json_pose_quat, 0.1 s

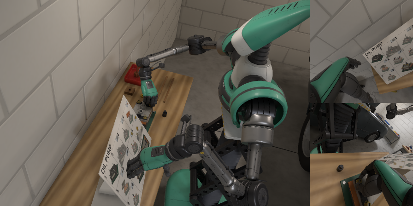R 404 -135 86, 0 0 -100, -51 86 0, 3, tips 17 34 124, 16 61 124, 7 44 68, -9 41 60, -21 39 54. L 373 465 342, 0 0 -100, -100 0 0, 96, tips 15 12 123, 21 -106 124, 4 -106 125, -13 -107 122, -28 -104 102. Base. Camera 390 1023 1132, 0 -74 -67, -99 -9 11
{"right": {"position": [0.404, -0.135, 0.086], "rotation": [0.002, 0.264, -0.964, -0.001], "gripper": 0.003, "thumb": [0.017, 0.034, 0.124], "index": [0.016, 0.061, 0.124], "middle": [0.007, 0.044, 0.068], "ring": [-0.009, 0.041, 0.060], "little": [-0.021, 0.039, 0.054]}, "left": {"position": [0.373, 0.465, 0.342], "rotation": [0.001, -0.707, 0.707, 0.000], "gripper": 0.096, "thumb": [0.015, 0.012, 0.123], "index": [0.021, -0.106, 0.124], "middle": [0.004, -0.106, 0.125], "ring": [-0.013, -0.107, 0.122], "little": [-0.028, -0.104, 0.102]}, "base": [0.000, 0.000, 0.000]}

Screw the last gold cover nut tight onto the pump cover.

{"right": {"rotation": [0.002, 0.271, -0.963, 0.000], "thumb": [0.017, 0.035, 0.124], "index": [0.016, 0.060, 0.124], "little": [-0.020, 0.040, 0.054]}, "left": {"position": [0.373, 0.466, 0.342]}}
